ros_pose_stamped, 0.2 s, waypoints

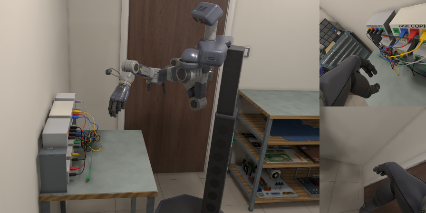R 390 -280 133, 0 0 -100, 100 0 0, 96, tips 15 -12 123, 21 106 124, 4 106 125, -13 107 122, -28 104 102. L 376 434 229, 4 0 -100, 1 -100 0, 24, tips 15 -28 124, 24 -66 125, 6 -67 125, -10 -41 66, -21 -39 60. Base. Camera -224 1760 834, 26 -90 -36, -95 -30 8
right_pose: {position: {x: 0.3897, y: -0.2798, z: 0.1334}, orientation: {x: -0.707, y: -0.707, z: -0.001, w: 0.001}}
right_gripper: {position: 0.0960}
right_thumb: {thumb_x: 0.0149, thumb_y: -0.0120, thumb_z: 0.1231}
right_index: {index_x: 0.0211, index_y: 0.1057, index_z: 0.1242}
right_middle: {middle_x: 0.0040, middle_y: 0.1063, middle_z: 0.1253}
right_ring: {ring_x: -0.0125, ring_y: 0.1067, ring_z: 0.1216}
right_little: {little_x: -0.0282, little_y: 0.1044, little_z: 0.1022}
left_pose: {position: {x: 0.3762, y: 0.4336, z: 0.2293}, orientation: {x: 1.000, y: 0.007, z: 0.022, w: 0.001}}
left_gripper: {position: 0.0241}
left_thumb: {thumb_x: 0.0149, thumb_y: -0.0276, thumb_z: 0.1243}
left_index: {index_x: 0.0241, index_y: -0.0664, index_z: 0.1252}
left_middle: {middle_x: 0.0060, middle_y: -0.0670, middle_z: 0.1252}
left_ring: {ring_x: -0.0100, ring_y: -0.0405, ring_z: 0.0661}
left_little: {little_x: -0.0211, little_y: -0.0387, little_z: 0.0598}
base: {forward: 0.0000, left: 0.0000, turn_left: 0.000}

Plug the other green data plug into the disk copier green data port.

right_pose: {position: {x: 0.3898, y: -0.2797, z: 0.1334}, orientation: {x: -0.707, y: -0.707, z: -0.002, w: 0.000}}
left_pose: {position: {x: 0.3531, y: 0.4649, z: 0.2130}, orientation: {x: 0.997, y: -0.076, z: 0.021, w: 0.003}}
left_thumb: {thumb_x: 0.0151, thumb_y: -0.0270, thumb_z: 0.1245}
left_middle: {middle_x: 0.0059, middle_y: -0.0671, middle_z: 0.1252}
left_ring: {ring_x: -0.0101, ring_y: -0.0406, ring_z: 0.0661}
left_little: {little_x: -0.0208, little_y: -0.0386, little_z: 0.0598}
base: {forward: 0.0002, left: 0.0000, turn_left: 0.000}
